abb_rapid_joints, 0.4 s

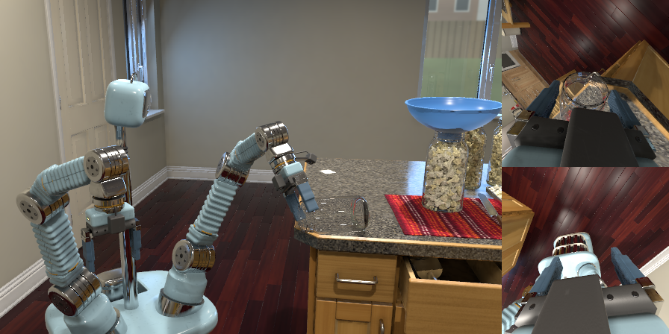R joints -22 10 2 67 -20 110 18, 425 -203 922, 0 0 -100, 0 -100 0, 94. L joints 8 9 32 64 -37 80 -95, 550 266 974, 58 5 -81, -77 33 -54, 94. Torso joints 240. Camera 1384 -526 1382, -78 58 -25, 59 81 0
T_ROB_R: MoveAbsJ [-22.2,10.0,2.0,67.1,-19.9,110.2,18.4], vmax, fine, tool0;
T_ROB_R: g_MoveTo 94.0;
T_ROB_L: MoveAbsJ [8.1,9.2,32.3,64.3,-37.1,80.1,-95.1], vmax, fine, tool0;
T_ROB_L: g_MoveTo 94.0;
Set_torso [240.3];

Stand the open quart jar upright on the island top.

T_ROB_R: MoveAbsJ [-22.2,10.0,2.0,67.1,-19.9,110.3,18.4], vmax, fine, tool0;
T_ROB_L: MoveAbsJ [1.7,18.5,31.7,52.3,-44.3,94.1,-97.8], vmax, fine, tool0;
